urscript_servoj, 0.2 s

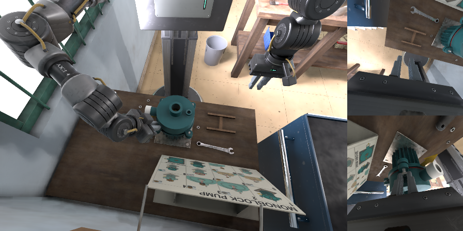R joints 92 23 -105 80 -61 36 26, 523 -99 172, -34 46 -82, -80 -60 0, 12. L joints 123 40 -114 132 -72 17 -6, 408 259 282, -1 0 -100, -11 -99 0, 19. Torso joints 783. Base. Camera 770 -37 758, -45 1 -89, -1 100 1
servoj([1.5992, 0.4012, -1.8329, 1.4037, -1.0701, 0.6315, 0.4613]) # right
rq_move(228) # right
servoj([2.1392, 0.6955, -1.9848, 2.3124, -1.2521, 0.2983, -0.1023]) # left
rq_move(212) # left
set_torso([0.783])
set_base([0.000, 0.000, 0.0000])

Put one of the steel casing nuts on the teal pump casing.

servoj([1.5999, 0.3984, -1.8391, 1.3917, -1.0734, 0.6384, 0.4522]) # right
rq_move(254) # right
servoj([2.1388, 0.6935, -1.9847, 2.3095, -1.2523, 0.2995, -0.1033]) # left
set_base([0.000, 0.000, -0.0001])
